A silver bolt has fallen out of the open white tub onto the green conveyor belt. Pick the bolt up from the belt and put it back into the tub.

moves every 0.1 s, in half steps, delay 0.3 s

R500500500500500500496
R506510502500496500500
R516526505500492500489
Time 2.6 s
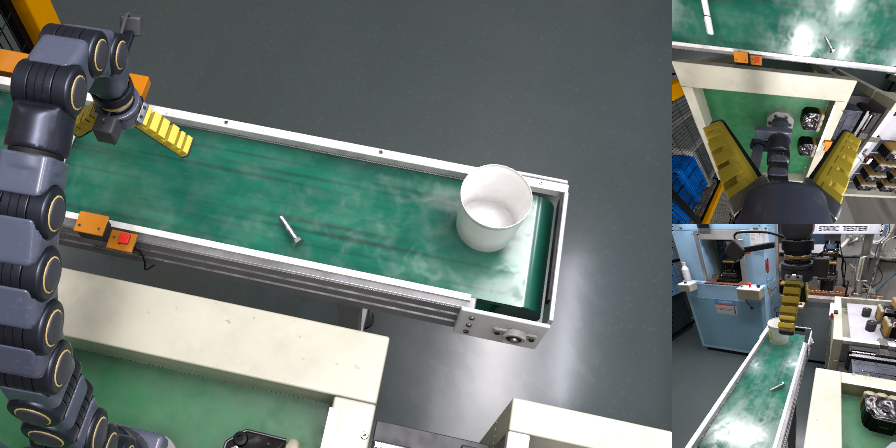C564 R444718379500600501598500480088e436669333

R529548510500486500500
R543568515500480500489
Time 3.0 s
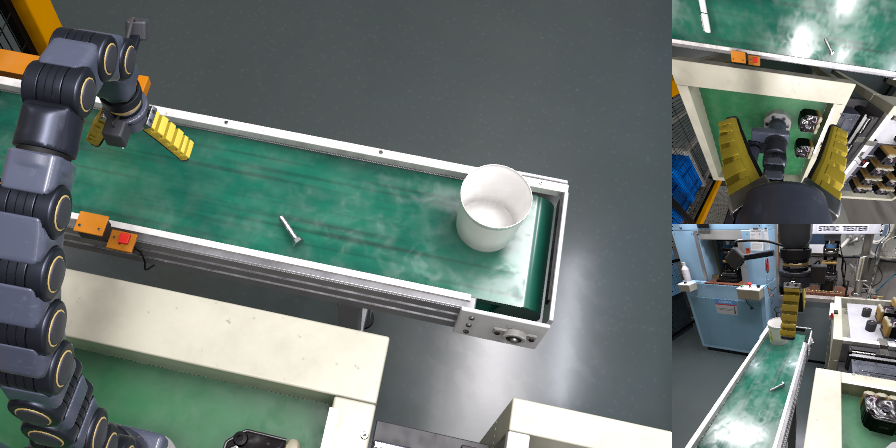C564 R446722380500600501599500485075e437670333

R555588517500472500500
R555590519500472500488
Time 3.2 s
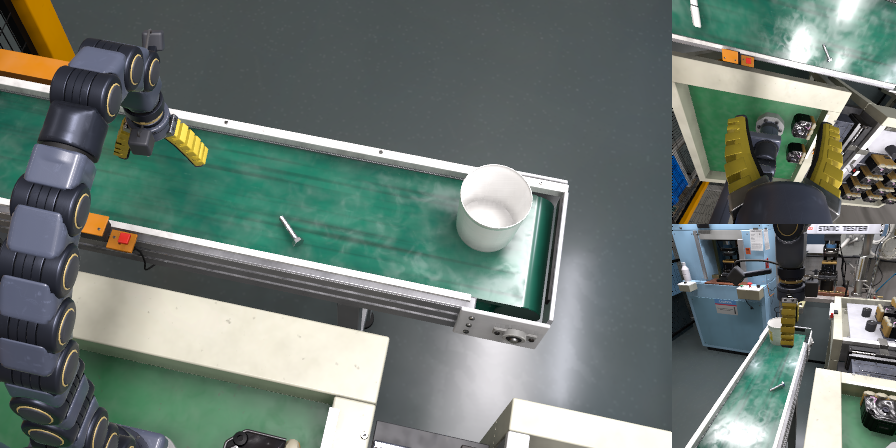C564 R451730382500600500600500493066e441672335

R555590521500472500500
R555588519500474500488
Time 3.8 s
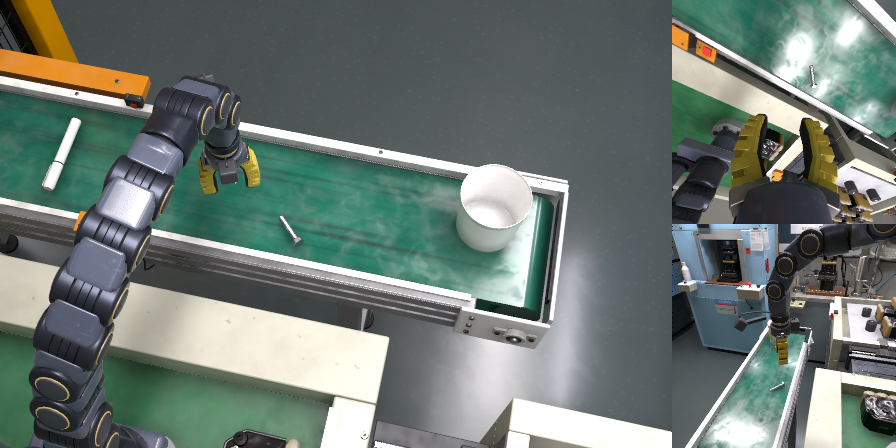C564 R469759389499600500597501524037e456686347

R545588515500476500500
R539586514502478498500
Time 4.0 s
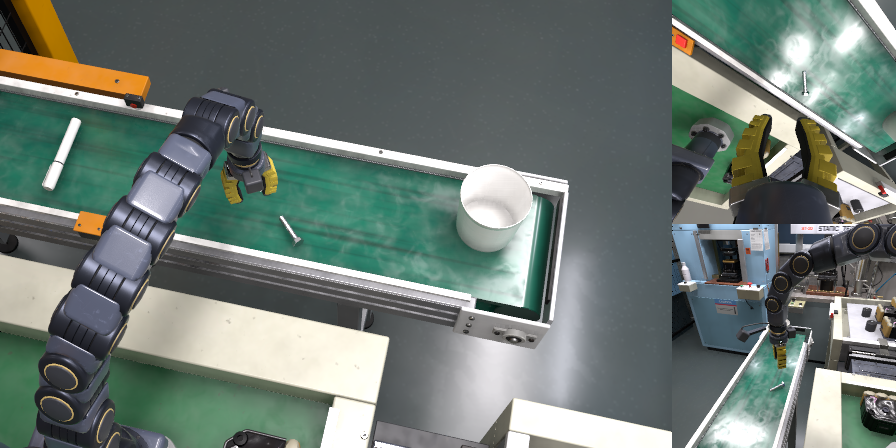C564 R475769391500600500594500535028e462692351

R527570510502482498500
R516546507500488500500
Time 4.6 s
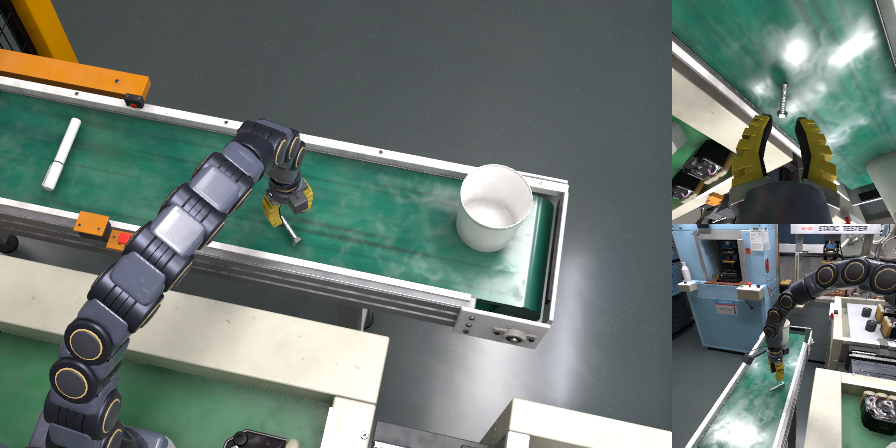C564 R486792395500600500584500554028e473709361

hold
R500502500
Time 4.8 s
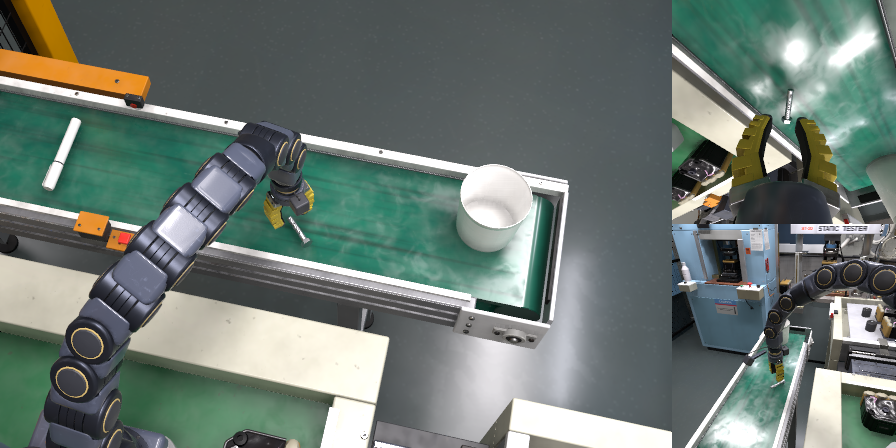C564 R486793395500600500584500554028e473710361

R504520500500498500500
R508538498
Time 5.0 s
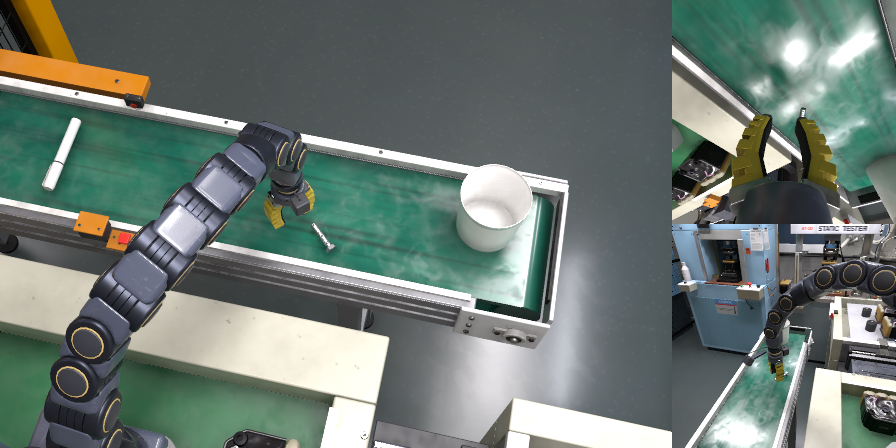C564 R486793395500600500584500554028e473711362

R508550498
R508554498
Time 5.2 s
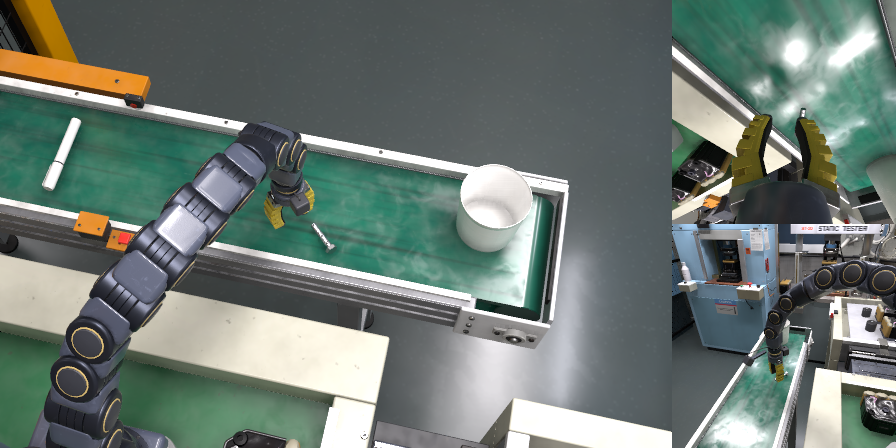C564 R486794395500600500584500554028e473711362

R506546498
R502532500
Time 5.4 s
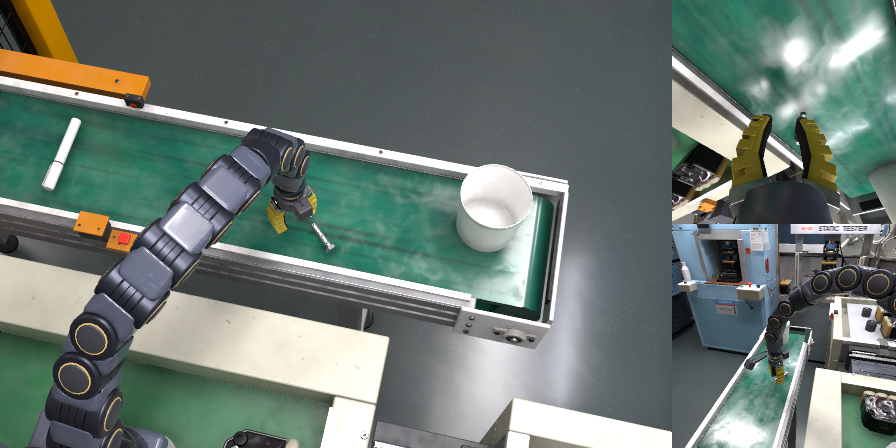C564 R487799395500600500584500555028e474714363

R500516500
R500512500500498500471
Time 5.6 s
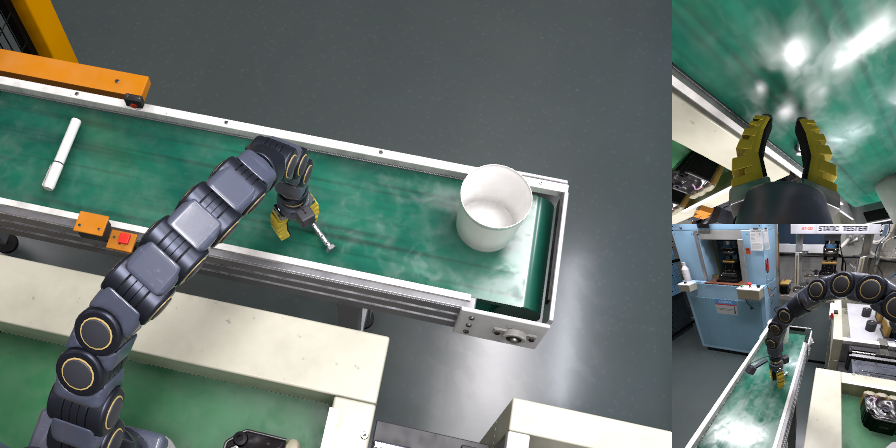C564 R488805395500600500584500555028e476718364

hold
R498510498498500502500
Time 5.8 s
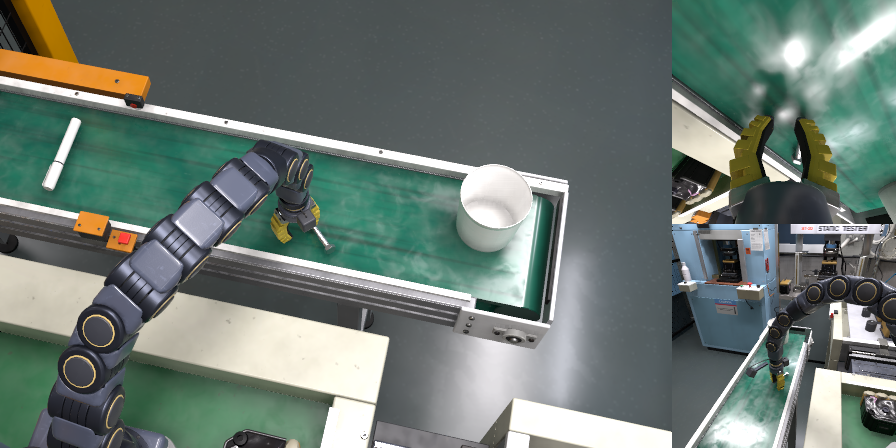C564 R488807395500600500584499555027e476720365

hold
hold
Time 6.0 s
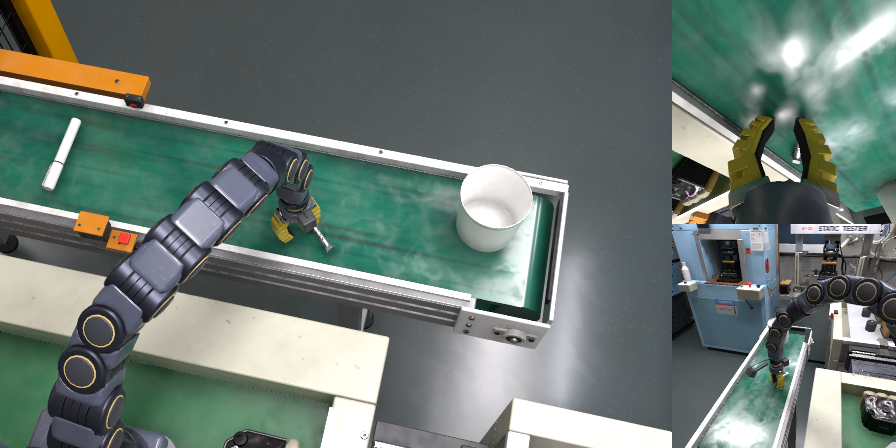C564 R489807395501600501583498555019e476720365

R498512498
hold
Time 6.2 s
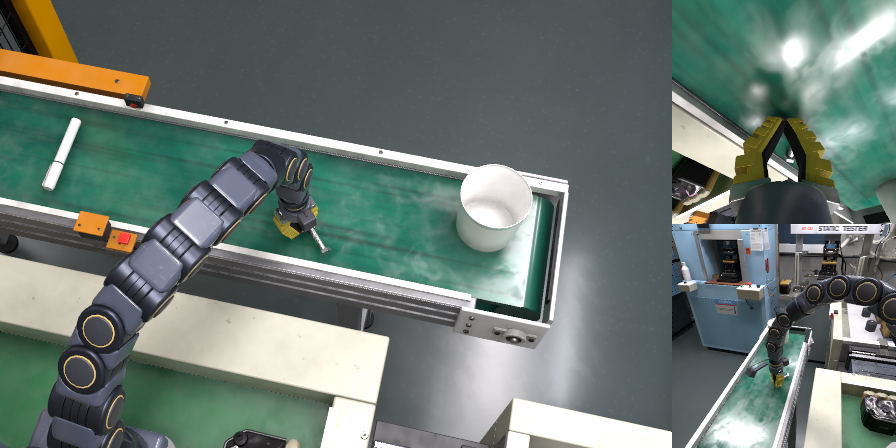C564 R488807395501600501583499555000e476720365

hold
hold
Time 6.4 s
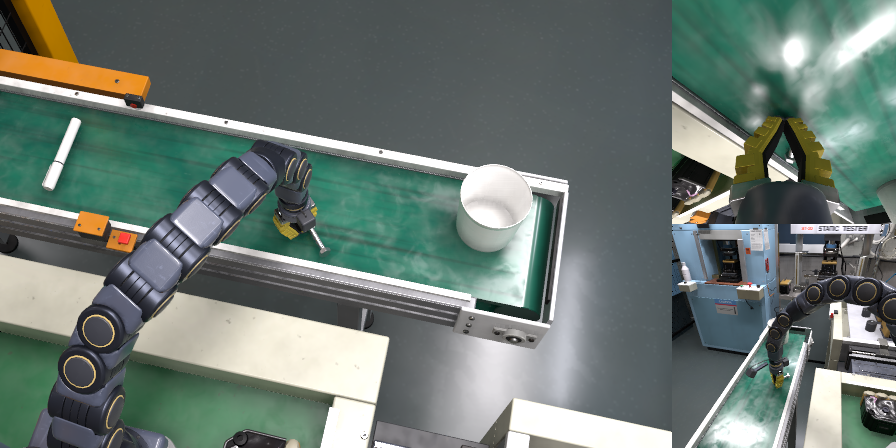C564 R488807395501600500584499555000e476720366

hold
hold
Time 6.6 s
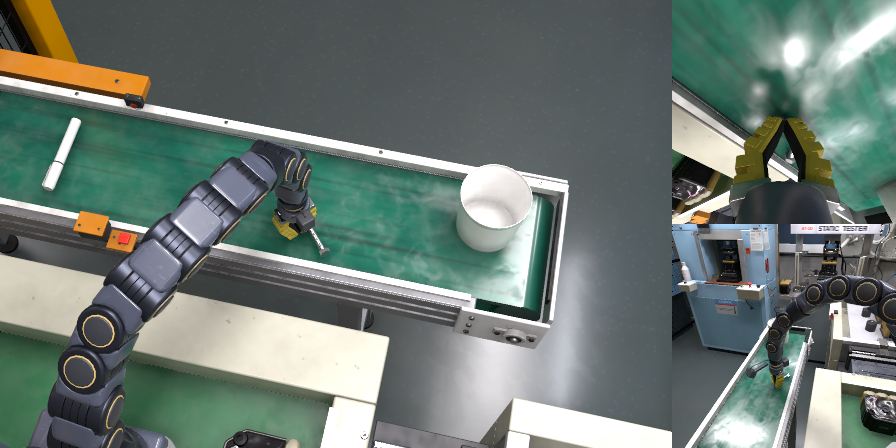C564 R488807395501600500584499555000e476720366

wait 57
R502508500
R502490498
R504470496500502502527
R521454489500506502500
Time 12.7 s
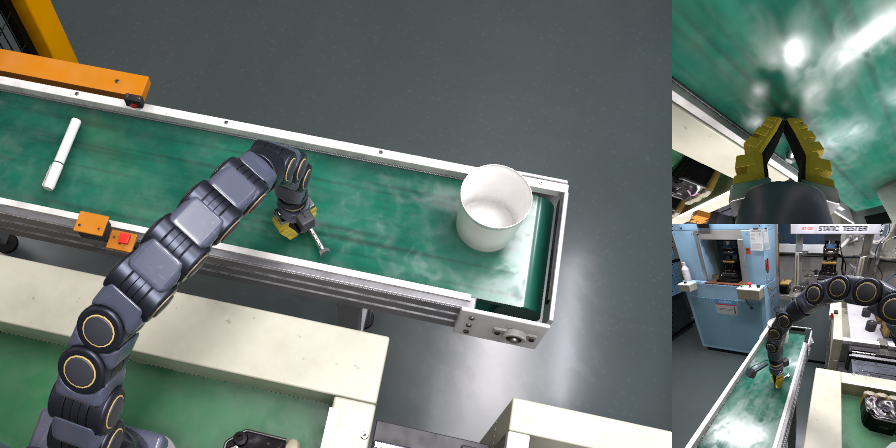C564 R488807395501600500584499555000e476720366

R537452482500510500500
R537468480500510500500
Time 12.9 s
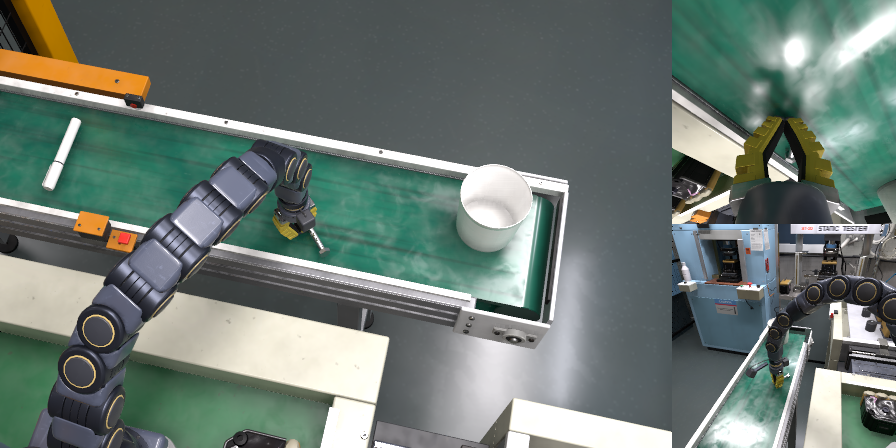C564 R488806395501600500583499555000e476719365

R529486484
R517496489500504500500
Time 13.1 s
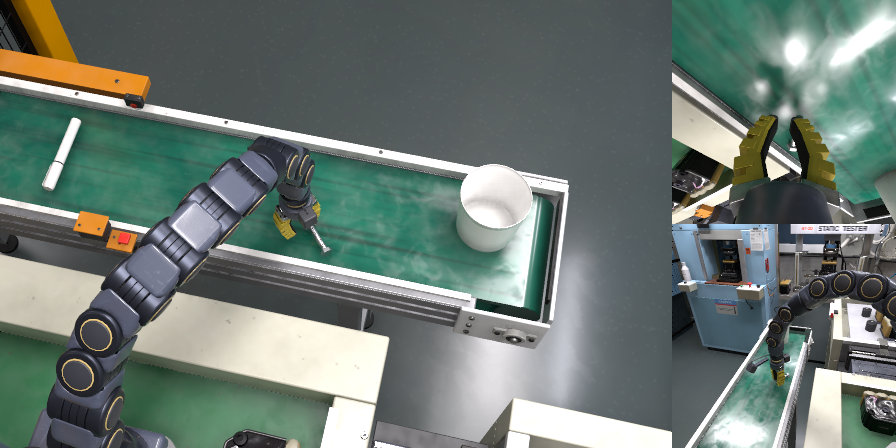C564 R490801394500600500585500553026e477716363

R506500496500502500500
R502500500
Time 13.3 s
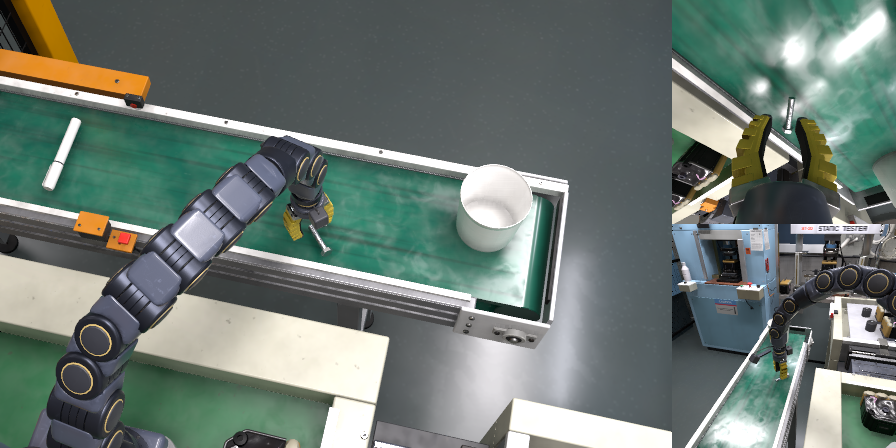C564 R494797391500600500587500550029e479714360

hold
hold
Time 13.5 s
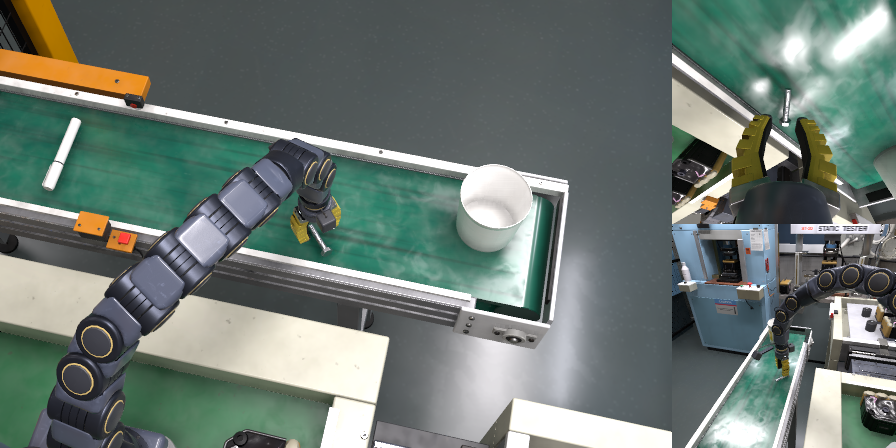C564 R496797390500600500587500549029e480714359

R502514500500498500500
R504530502
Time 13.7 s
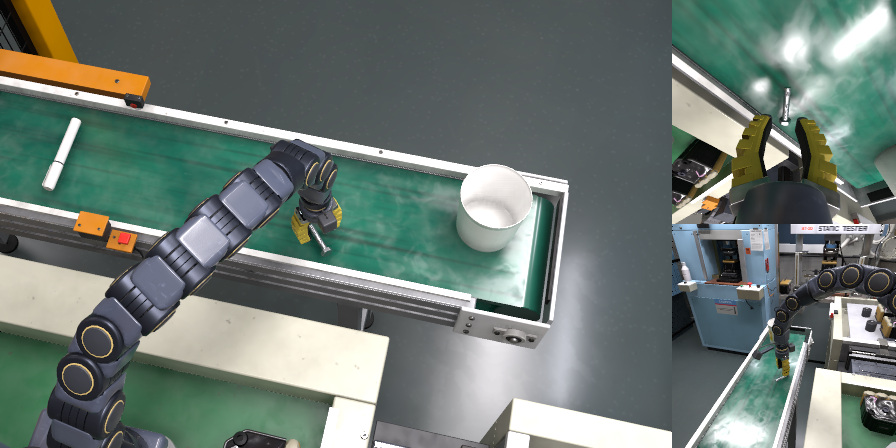C564 R497797390500600500587500549029e481714359

R504540502500498500500
R504540502
R502534500500498500500
